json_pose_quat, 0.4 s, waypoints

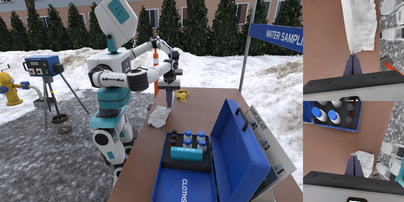R 430 -131 175, 0 0 -100, -100 6 0, 2. L 448 154 175, 0 0 -100, -100 6 0, 2. Base. Camera 479 -1127 667, -15 90 -42, 99 14 -5
{"right": {"position": [0.430, -0.131, 0.175], "rotation": [0.002, -0.685, 0.729, 0.001], "gripper": 0.002}, "left": {"position": [0.448, 0.154, 0.175], "rotation": [0.001, 0.686, -0.728, -0.003], "gripper": 0.002}, "base": [0.000, 0.000, 0.000]}

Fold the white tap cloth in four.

{"right": {"position": [0.469, -0.136, 0.147], "rotation": [0.003, -0.685, 0.729, 0.000], "gripper": 0.003}, "left": {"position": [0.487, 0.149, 0.147], "rotation": [0.000, 0.686, -0.727, -0.001], "gripper": 0.003}}
